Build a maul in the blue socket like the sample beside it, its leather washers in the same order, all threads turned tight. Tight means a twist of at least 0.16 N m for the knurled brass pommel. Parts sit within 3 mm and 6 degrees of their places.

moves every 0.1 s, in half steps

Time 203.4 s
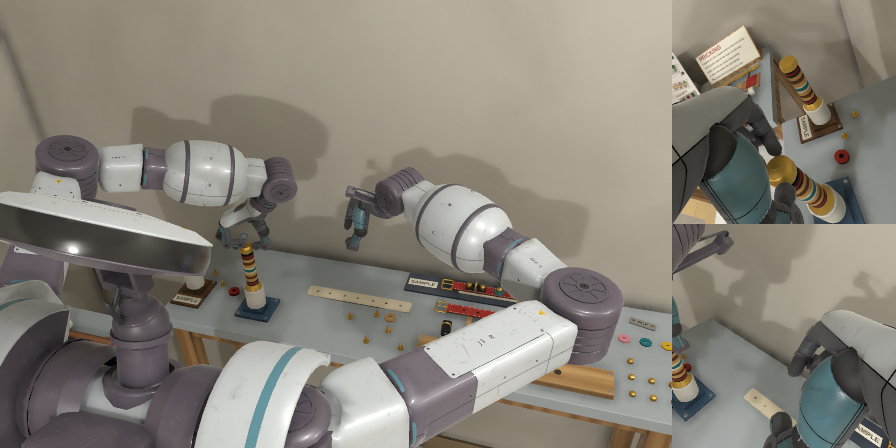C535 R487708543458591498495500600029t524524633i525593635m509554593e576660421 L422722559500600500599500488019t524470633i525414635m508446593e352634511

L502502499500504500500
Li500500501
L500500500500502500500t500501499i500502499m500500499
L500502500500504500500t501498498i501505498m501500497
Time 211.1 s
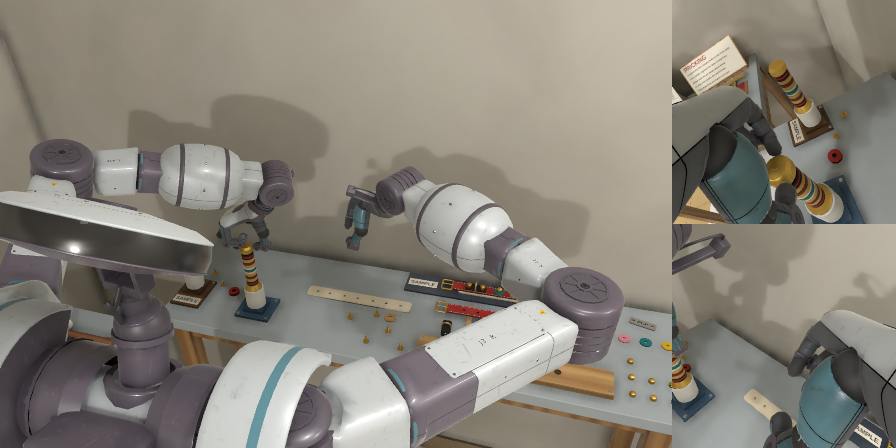C535 R488708543458591498495500600029t524524633i525593635m509554593e576660421 L422723559501600501598499482022t525471633i525412635m509445593e350634511

hold
hold
hold
L500498500
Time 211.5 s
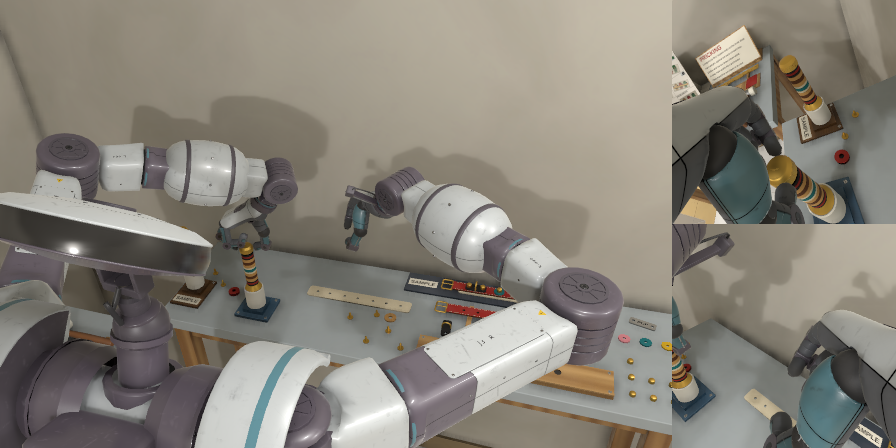C535 R487707543458591498495500600029t524524633i525593635m509554593e577661422 L422722559500600500599500488022t525471633i525412635m509445593e352633511

hold
hold
hold
L499500498
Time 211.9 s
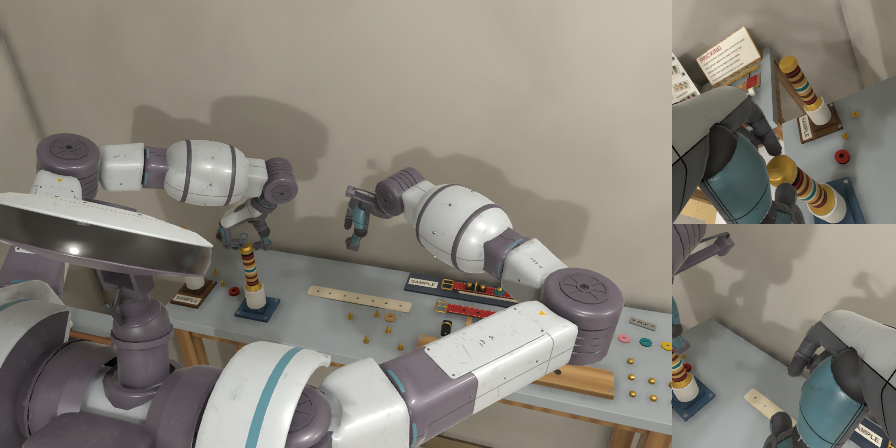C535 R487708543458591498495500600029t524524633i525593635m509554593e577661421 L422722559500600500599500488022t525471633i525412635m509445593e352633511

hold
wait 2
L503500501t500497500i501503500
L503502501500502500500t500495500i501505500
Li501505500
